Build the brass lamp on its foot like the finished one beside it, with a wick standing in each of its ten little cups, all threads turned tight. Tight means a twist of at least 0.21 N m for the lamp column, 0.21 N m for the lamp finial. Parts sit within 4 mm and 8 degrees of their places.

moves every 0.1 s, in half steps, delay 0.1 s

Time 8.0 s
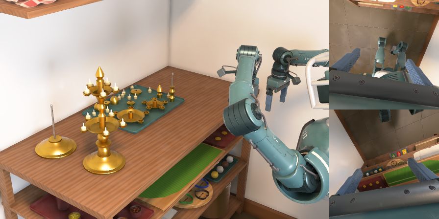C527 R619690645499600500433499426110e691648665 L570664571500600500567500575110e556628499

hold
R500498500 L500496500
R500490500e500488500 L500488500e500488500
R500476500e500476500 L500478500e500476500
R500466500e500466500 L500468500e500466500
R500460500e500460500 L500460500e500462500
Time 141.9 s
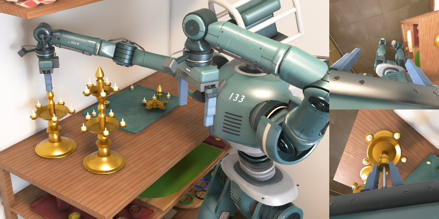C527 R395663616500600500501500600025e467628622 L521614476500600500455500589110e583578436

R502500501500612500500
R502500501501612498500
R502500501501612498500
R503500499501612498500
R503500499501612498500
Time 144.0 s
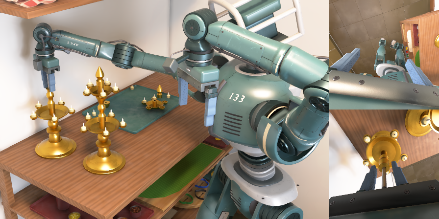C527 R395663616500600500580500441036e466630621 L521614476500600500455500589110e583578436

R502500501500398500500
R500500500499396502500
R500500500500394500500
R500500500500394500500
R500500500500396500500
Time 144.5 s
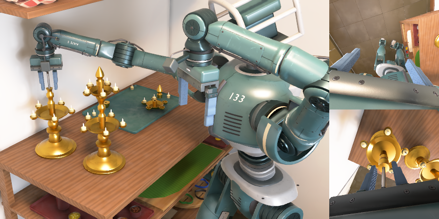C527 R395663616500600501597499523036e467629622 L521614476500600500455500589110e583578436

R499500502499396502500
R500500500499394502500
R500500500500396500500
R500500500500396500500
R498500499500396500500
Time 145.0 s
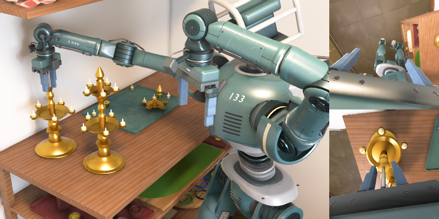C527 R395663616500600501526500597036e467628623 L521614476500600500455500589110e583578436

R500500500500396500500
R500500500498394499500
R500500500498394499500
R500500500500396500500
R500500500499396502500
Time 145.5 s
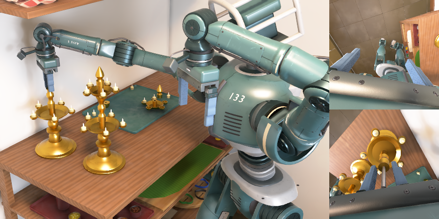C527 R395663616500600500442500582036e467628623 L521614476500600500455500589110e583578436

R500500500499396502500
R500500500500396500500
R500500500500394500500
R500500500500394500500
R500500500500396500500
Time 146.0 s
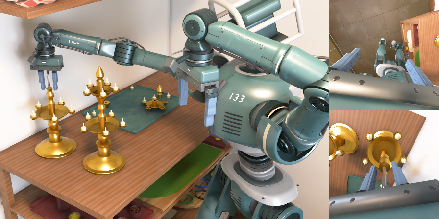C527 R395663616500600500401500488036e467627623 L521614476500600500455500589110e583578436

R500500500498396499500
R500500500498396499500
R500500500499396502500
R500500500499396502500
R500500500500402500478
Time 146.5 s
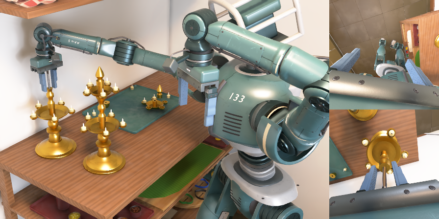C527 R395663616500600499454499411036e467627623 L521614476500600500455500589110e583578436

R500500500500434500500
R501500498500470500500
hold
hold
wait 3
R500500500501546498500
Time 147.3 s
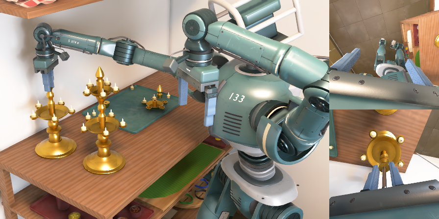C527 R395663616500600499483499401025e467627623 L521614476500600500455500589110e583578436

R500500500501592498500
R500500500501610498500
R502500501503612499500
R502500501503612499500
R502500501501612498500
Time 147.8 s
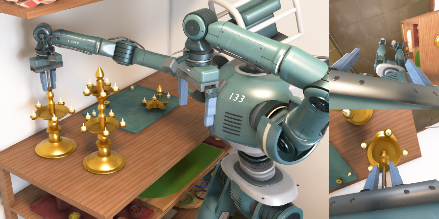C527 R395663616500600500415499448025e467627623 L521614476500600500455500589110e583578436

R502500501501612498500
R502500501501612498500
R502500501501612498500
R502500501500612500500
R502500501501612498500
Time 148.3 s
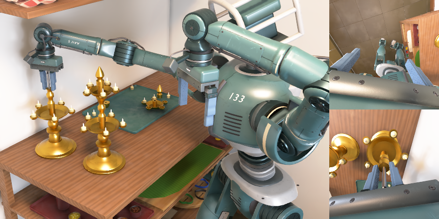C527 R395663616499600500412499547025e467628623 L521614476500600500454500589110e583578436

R502500501501614498500
R502500501500612500500
R502500501500612500500
R502500501501612498500
R502500501501612498500
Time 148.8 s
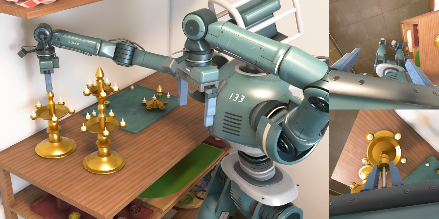C527 R395663616499600500486500599025e467628623 L521614476500600500455500589110e583578436

R502500501500612500500
R502500501500612500500
R502500501501612498500
R502500501501612498500
R502500501501612498500
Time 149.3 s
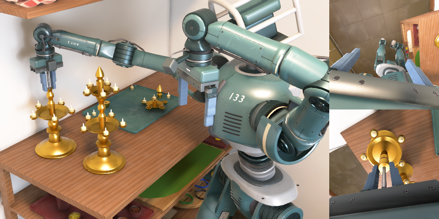C527 R395663616500600500585500553025e467629622 L521614476500600500455500589110e583578436

R502500501501612498500
R502500501501612498500
R502500501501612498500
R502500501501612498500
R500500500499604497511
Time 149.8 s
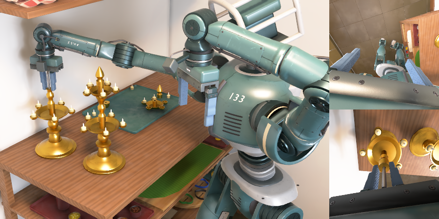C527 R395663616500600500593500463025e467630622 L521614476500600500454500589110e583578436

R500500500499570497500
R501500498500530500500
R501500498500508500500
hold
hold
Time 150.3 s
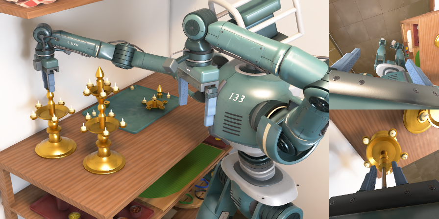C527 R395663616501600500561500421036e466630621 L521614476500600500455500589110e583578436

hold
hold
R500492500500484500500
R500484500500464500500
R500488500500434500500
R500496500500408500500
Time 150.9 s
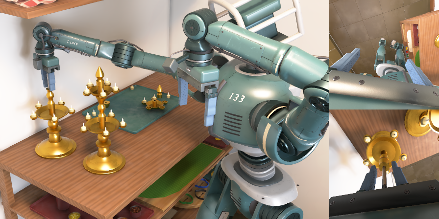C527 R395661616501600500571499429036e466629621 L521614476500600500455500589110e583578436

R500500500499396502500
R500500500499392502500
R500500500500392500500
R500500500500392500500
R500500500500392500500
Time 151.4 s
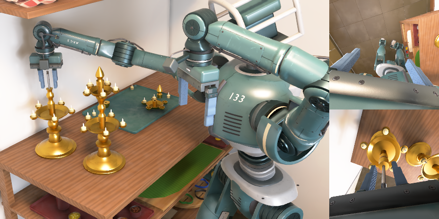C527 R395661616500600500599500515036e466628621 L521614476500600500455500589110e583578436

R499500502500392500500
R500500500497392501500
R500500500497392501500
R499500502500392500500
R500500500500392500500
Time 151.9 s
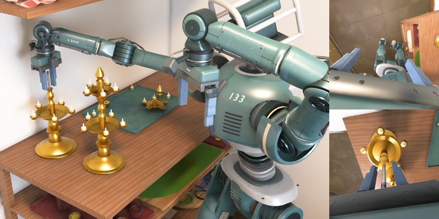C527 R395661616500600500531500595036e467627622 L521614476500600500455500589110e583578436

R499500497499392502500
R500500500499392502500
R501500503500392500500
R500500500500392500500
R499500497500392500500
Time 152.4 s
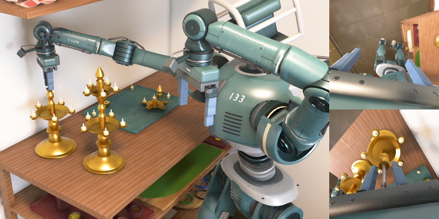C527 R395661617500600500436500577036e467627622 L521614476500600500455500589110e583578436

R500500500500394500500
R500500500497392501500
R500500500497392501480
R500500500500392500500
R500500500500392500500
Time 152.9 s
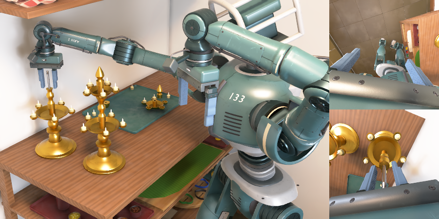C527 R395661616500600499401499487031e467626623 L521614476500600500455500589110e583578436

R500500500500392500500
R500500500499394502500
R500500500499392502500
R500500500500398500491
R500500500500432500500
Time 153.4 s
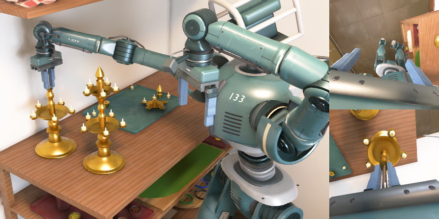C527 R395661616500600499449499414016e467626623 L521614476500600500455500589110e583578436

R500500500500470500500
hold
hold
R500500500
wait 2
R500504500500522500500
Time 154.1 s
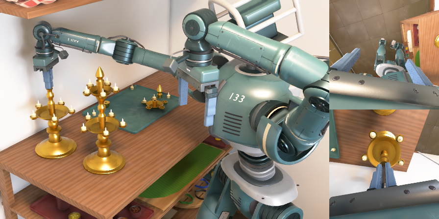C527 R395661616500600500479500402007e467626622 L521614476500600500455500589110e583578436

R500508500500558500500
R500514500500584500500
R500520500500594500500
R499522502500596500500
R499520502498596499500
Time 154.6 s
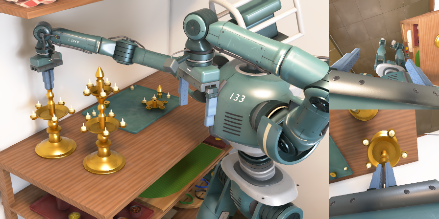C527 R395662616500600500425500433007e467627623 L522614476500600500455500589110e583578436

R499522502498596499500
R499526502498596499500
R501526503498596499500
R501528503500596500500
R501528503500596500500
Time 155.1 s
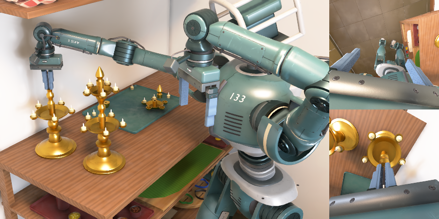C527 R395662616499600500401499515007e467627622 L522614475500600501454500589110e583578436

R501528503500594500500
R501528503500594500500
R502528504500596500500
R502528504501596498500
R503528502501596498500
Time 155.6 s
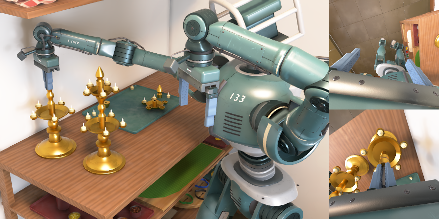C527 R395662616499600500448499586007e467627622 L522614475500600501455500589110e583578436

R503528502501596498500
R503528502501584498500
R504528500499570497500
R504528500499560497500
R504528500499556497500
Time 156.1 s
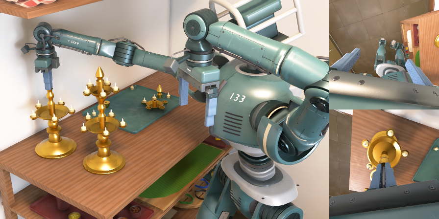C527 R394662616499600501522500598007e467628622 L522614476500600501455500589110e583578436

R504528500499556497500
R504528500499558497500
R503528499499548497500
R503528499498532496500
R497502501500498500500
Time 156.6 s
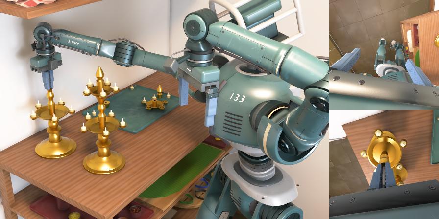C527 R395662616498600501561500580007e467628622 L522614476500600501455500589110e583578436

hold
hold
hold
hold
R500502500500500500528
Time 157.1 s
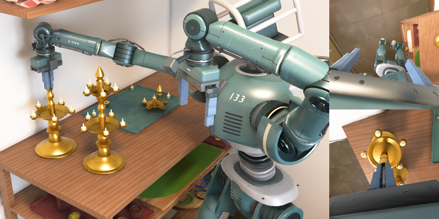C527 R394662617498600501560500580007e467628622 L522614476500600500455500589110e583578436

hold
hold
hold
hold
hold
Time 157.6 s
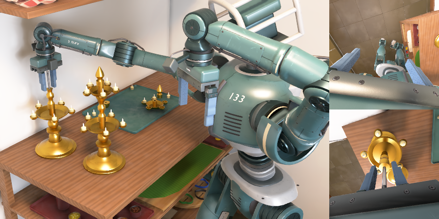C527 R394662617498600501560500580035e467628623 L521614476500600500455500589110e583578436

hold
R514498487
R535494476500498500513
R548494477502492504500
R553496489505486507500
R547502506507478511500
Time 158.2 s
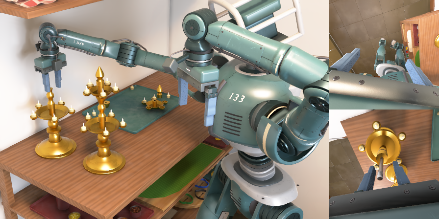C527 R400661613497600502558500582047e471631630 L521614476500600500455500589110e583578436

R535508523510472515500
R527512534508470518500
R525514537508468518500
R523520541507468520500
R522526543507468520500
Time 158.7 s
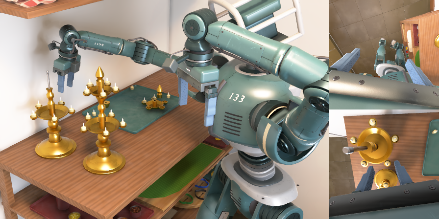C527 R411664620478597508533500595048e487634650 L521614476500600501455500589110e583578436

R521538551504468521500
R518552557501470522500
R516560556500470521500
R513562549500470521500
R506562538499470522500
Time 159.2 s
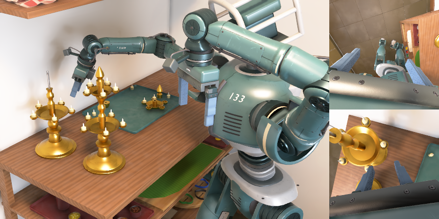C527 R415674632460592503507500600048e505632662 L521614476500600501455500589110e583578436

R498562524499468522500
R492562509497468521500
R486562496494468522500
R480560486494468522500e497512501
R480558479494468522500
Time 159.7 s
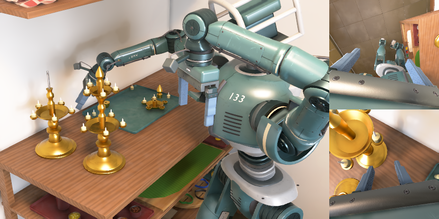C527 R414693637443581484474500597048e515630665 L521614476500600500455500589110e583578436

R480550475493472519500
R483542481494478515500
R488524489496486511500
hold
R499500497
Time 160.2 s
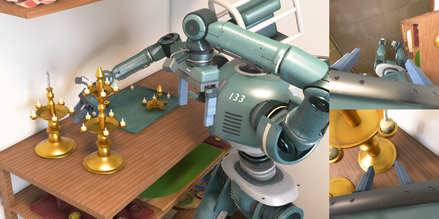C527 R410704633437571469456500590048e512633664 L521614476500600500455500589110e583578436

hold
hold
B496496492
B487489476
B476482458
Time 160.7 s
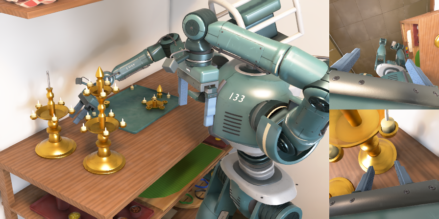C527 R412704636436571470457499590048e516633669 L520615477500600501456499590110e581578439

B468477446
B465474439
B466474441
B472478450
B481485466
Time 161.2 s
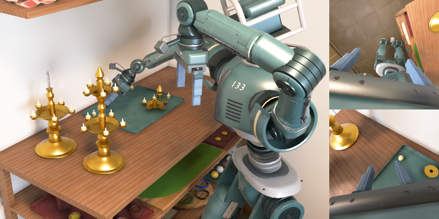C527 R445704687431571484477500597048e554633697 L519614509500600500475500597110e569578458

B492494485
R498500496
R498500496
hold
hold
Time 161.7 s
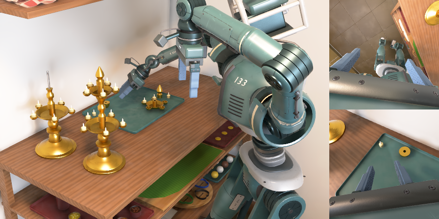C527 R452704695431571487480499598048e558633700 L518614515500600501479500598110e568578461

hold
hold
hold
hold
R487506511
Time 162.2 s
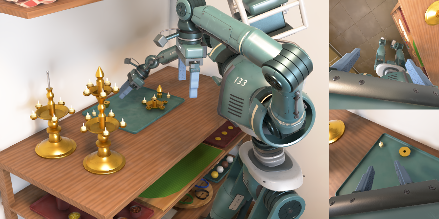C527 R453704696431571487481500598048e558633700 L519614515500600500479500598110e568578461

R472514521
R453522533
R441528542
R436530546499500502500
R439528546
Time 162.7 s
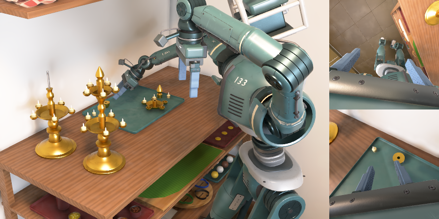C527 R444708703431571486481500598048e548636698 L519614515500600500479500598110e568578461

R452522535
R469514521
R487506511
hold
hold
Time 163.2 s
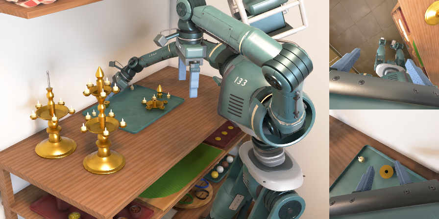C527 R433714710431571486480500598048e533641693 L519614515500600500479500598110e568578461

hold
R501518503
R501534503
R500538500
R501528498
R500518500
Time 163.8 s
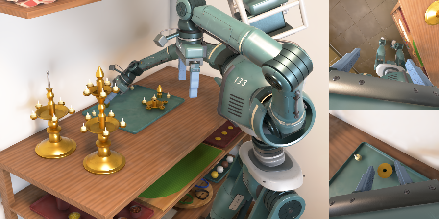C527 R433720711431571486481500598048e531644692 L519614515500600500479500598110e568578461

R500510500499502502477
hold
R502498501500500500500
hold
hold
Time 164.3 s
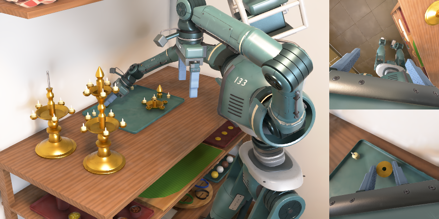C527 R433722711430571487481500598037e531645691 L519614515500600500479500598110e568578461

hold
hold
hold
R498498499
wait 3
R501474498
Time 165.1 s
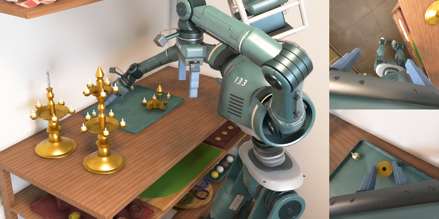C527 R433721711430571487481500598037e530645691 L519614515500600500479500598110e568578461

R500446496
R497420485
R493408468500498500500
R488410449
R484420433501498498500
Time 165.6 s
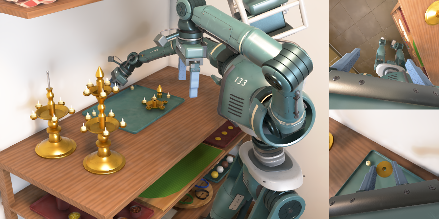C527 R432704706430570486481500598037e537638695 L519614515500600500479500598110e568578461

R477430420
R476436414500496500500
R475440412
R475442412500496500500
R474440409
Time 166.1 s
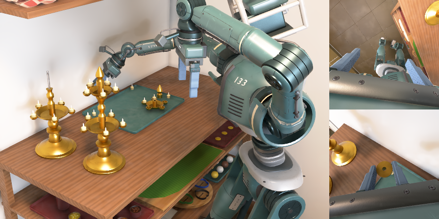C527 R425684681431571484477500597037e537634695 L519614515500600500479500598110e568578461

R476440410500498500500e469480486 Le500500500
R476440410500496500500
R475440412
R476442410500496500500
R476440410
